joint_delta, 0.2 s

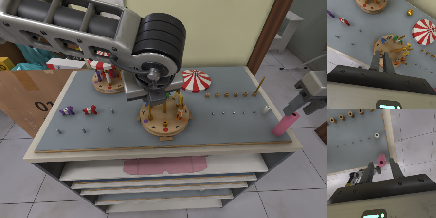R joints 113 83 -112 119 -93 81 35, 387 -363 119, 18 0 -98, 2 -100 0, 44. L joints 104 15 -99 115 -107 92 116, 416 26 151, 48 14 -87, 28 -96 0, 12. Torso joints 440. Base. Head -2 48. Camera 119 -2 431, 67 -2 -74, -3 -100 0

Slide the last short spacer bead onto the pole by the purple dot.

R500499500500500500501500 L499504499491497495488488 B500500500 E499500
